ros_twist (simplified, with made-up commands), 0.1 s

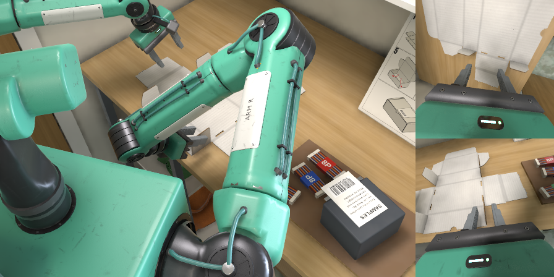R 488 -13 69, 71 -39 -59, -49 -87 0, 32. L 682 127 140, 27 -17 -95, -82 47 -32, 62. Base. Camera -168 -353 909, 59 28 -76, 33 -94 -9

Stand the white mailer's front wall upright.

right_twist: {linear: {x: -0.007, y: -0.004, z: -0.097}, angular: {x: -0.02, y: 0.01, z: 0.08}}
right_gripper: {position: 0.010}
left_twist: {linear: {x: 0.000, y: 0.000, z: 0.000}, angular: {x: 0.00, y: 0.00, z: 0.00}}
left_gripper: {position: 0.062}
cmd_vel: {linear: {x: 0.000, y: 0.000}, angular: {z: 0.00}}
